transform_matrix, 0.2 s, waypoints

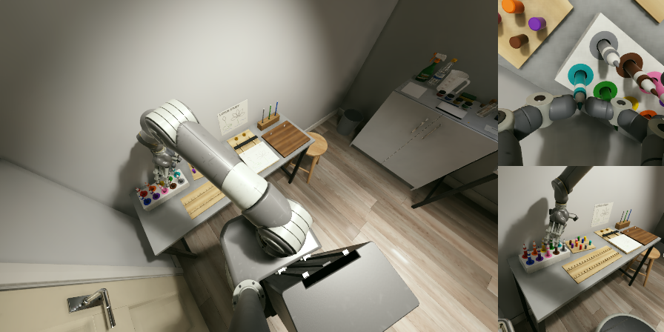R 639 338 872, 3 4 -100, -73 68 0, 8, tips 0 -17 158, 30 97 175, 0 14 160, -30 102 174. Base. Camera 3 129 1703, 48 -21 -85, -40 -92 0
matrix: -0.683 -0.730 0.030 0.639 -0.729 0.683 0.036 0.338 -0.046 0.003 -0.999 0.872; gripper: 0.008; thumb: 0.000 -0.017 0.158; index: 0.030 0.097 0.175; middle: 0.000 0.014 0.160; ring: -0.030 0.102 0.174
base: 0.000 0.000 0.000

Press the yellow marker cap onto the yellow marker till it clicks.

matrix: -0.682 -0.730 0.030 0.638 -0.729 0.683 0.036 0.338 -0.047 0.003 -0.999 0.874; gripper: 0.009; thumb: 0.000 -0.018 0.158; index: 0.030 0.117 0.163; middle: 0.000 0.015 0.160; ring: -0.030 0.119 0.162
